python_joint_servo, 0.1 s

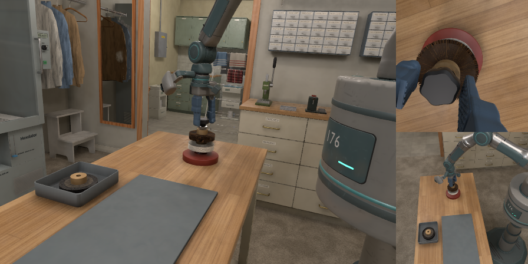R joints 53 63 83 -1 34 5, 402 -504 970, -1 0 -100, 85 52 -1, 51. Torso joints 433. Base. Camera 486 474 1202, -9 -96 -26, -100 7 7
arm.servo_j([0.933, 1.100, 1.444, -0.012, 0.598, 0.096])
arm.gripper.move(0.051)
torso.move(0.433)
base.move(0.000, 0.000, 0.000)

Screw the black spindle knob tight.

arm.servo_j([0.938, 1.077, 1.501, -0.012, 0.559, -0.436])
